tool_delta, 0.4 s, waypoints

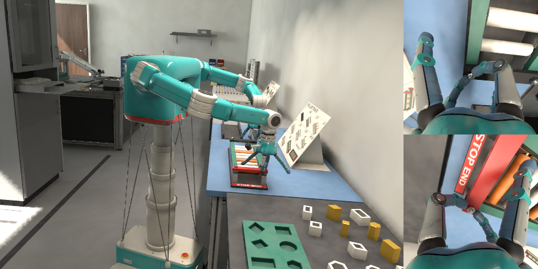R 285 484 1232, 0 100 1, 40 -1 92, 19, tips 0 -16 111, 92 0 112, 0 16 111, -96 0 108. L 309 486 1641, 0 100 0, -66 0 -75, 9, tips 0 11 109, 80 0 120, 0 -11 109, -82 0 119. Base. Camera 559, 2 27 96, 100 -6 0

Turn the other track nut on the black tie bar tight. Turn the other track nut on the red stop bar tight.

R500500504500500499501t500500500i504500496m500500500r500500500 L500500499500500501505t500502500i501500499m500497500r499500500 B500500500
